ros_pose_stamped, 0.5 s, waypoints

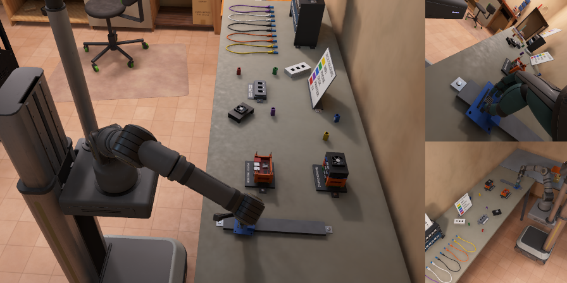R 466 -139 32, 0 0 -100, 10 100 0, 25, tips 13 20 105, 17 58 105, 3 58 105. Base. Camera 407 -812 1000, -3 71 -70, 100 5 1
pose: {position: {x: 0.4659, y: -0.1390, z: 0.0322}, orientation: {x: 0.049, y: 0.999, z: 0.000, w: 0.000}}
gripper: {position: 0.0255}
thumb: {thumb_x: 0.0129, thumb_y: 0.0201, thumb_z: 0.1046}
index: {index_x: 0.0175, index_y: 0.0580, index_z: 0.1054}
middle: {middle_x: 0.0034, middle_y: 0.0585, middle_z: 0.1050}
base: {forward: 0.0000, left: 0.0000, turn_left: 0.000}

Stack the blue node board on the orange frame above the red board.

pose: {position: {x: 0.4659, y: -0.1390, z: 0.0222}, orientation: {x: 0.048, y: 0.999, z: 0.000, w: 0.001}}
gripper: {position: 0.0259}
thumb: {thumb_x: 0.0127, thumb_y: 0.0203, thumb_z: 0.1046}
index: {index_x: 0.0174, index_y: 0.0572, index_z: 0.1053}
middle: {middle_x: 0.0034, middle_y: 0.0580, middle_z: 0.1051}
base: {forward: -0.0001, left: -0.0001, turn_left: 0.000}
